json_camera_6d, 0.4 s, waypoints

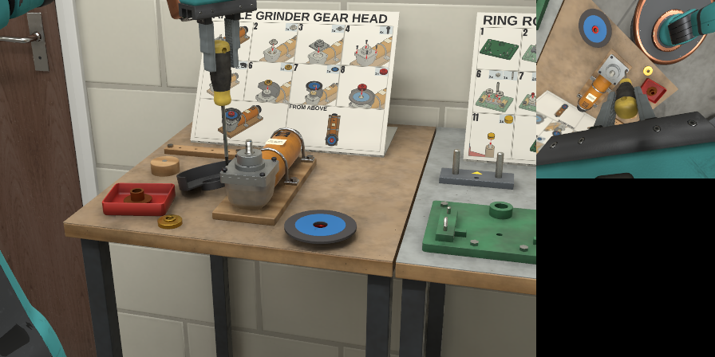R -73 -182 1148, 3 92 38, -80 25 -55, 31. Camera 532, -3 -93 -38
{"arm": {"position": [-0.073, -0.182, 1.148], "rotation": [0.604, 0.285, -0.744, -0.796, 0.251, -0.550], "gripper": 0.031}}

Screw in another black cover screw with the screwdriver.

{"arm": {"position": [-0.078, -0.182, 1.148], "rotation": [0.998, -0.047, 0.035, 0.050, 0.378, -0.924], "gripper": 0.022}}
